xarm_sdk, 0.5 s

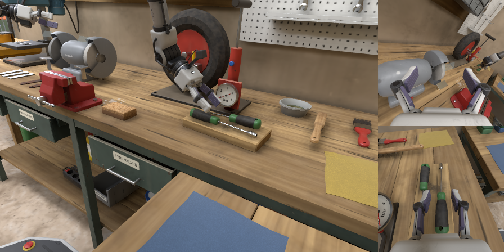R 555 -473 943, -6 -82 -57, -100 8 0, 47. L 588 332 1128, 72 -66 -20, -56 -73 39, 96. Camera -67 -768 1201, 77 46 -44, 53 -85 4
right.set_servo_cartesian([554.5, -472.6, 943.1, 179.9, -54.9, -94.4])
right.set_gripper_position(420)
left.set_servo_cartesian([588.3, 331.8, 1128.3, 117.4, -63.7, 22.4])
left.set_gripper_position(850)

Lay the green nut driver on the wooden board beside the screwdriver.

right.set_servo_cartesian([558.7, -415.7, 1007.8, 180.1, -54.9, -94.8])
right.set_gripper_position(850)
left.set_servo_cartesian([588.0, 332.9, 1128.1, 117.5, -63.7, 22.4])
